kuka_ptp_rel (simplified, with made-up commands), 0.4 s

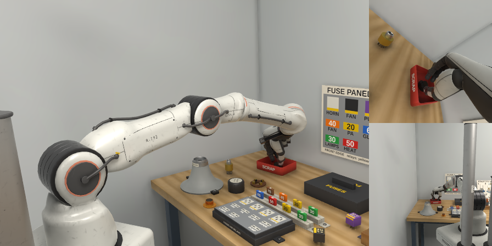R joints 26 74 33 42 57 -115, 917 -245 47, 36 -4 -93, 74 62 26, 24, tips 21 44 177, 34 88 179, 9 90 178, -14 59 84, -31 58 76. Torso joints 562. Base. Camera -452 -544 536, 86 45 -22, 44 -89 -7

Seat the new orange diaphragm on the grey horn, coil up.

PTP_REL {A1 -0.42, A2 -13.92, A3 16.79, A4 1.31, A5 -4.46, A6 3.02}
GRIP(31.7)
SET_thumb({thumb_x -0.2, thumb_y -2.6, thumb_z 0.0})
SET_index({index_x 0.0, index_y 5.6, index_z 0.0})
SET_middle({middle_x 0.0, middle_y 2.3, middle_z 0.0})
SET_ring({ring_x 0.9, ring_y 0.3, ring_z 5.6})
SET_little({little_x 0.4, little_y -2.0, little_z 5.9})
